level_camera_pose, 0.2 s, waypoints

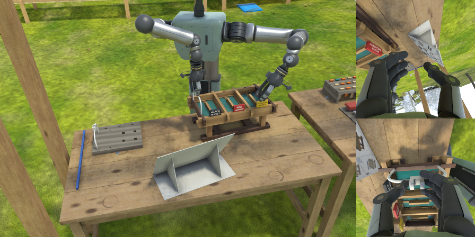R 59 944 1575, 0 100 0, -24 0 97, 33, tips 0 -24 145, 23 17 145, 0 27 147, -23 18 145. L 389 869 1352, -56 81 -15, -17 -29 -94, 34, tips 0 27 145, 23 -25 147, 0 -25 147, -23 -25 147. Base. Camera 1251, -3 59 81, 100 6 0
R515736644500600500476500597033t500500500i500500500m500500500r500500500 L597717588444581485483471406034t500500500i500500500m500500500r500500500 B500500500

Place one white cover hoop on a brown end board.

R515732644500600500476500597037t500499500i500504501m500499499r500504501 Li500501500m500501500r500501500
